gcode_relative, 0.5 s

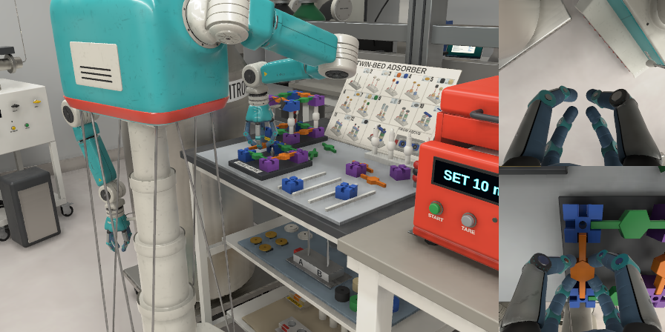R 338 -108 925, 3 -1 -100, -86 -50 -2, 25, tips 0 -19 122, 19 0 122, 0 19 122, -19 0 122. L 82 341 532, 0 0 -100, 0 -100 0, 20, tips 0 17 123, 17 0 123, 0 -17 123, -17 0 123. Base. Camera -755 -1005 1361, 71 62 -34, 64 -76 -4

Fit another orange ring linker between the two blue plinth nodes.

T1 G91 G1 X0.1 Y0.1 Z-8.5 A0.0 B0.0 C0.0 S9.3
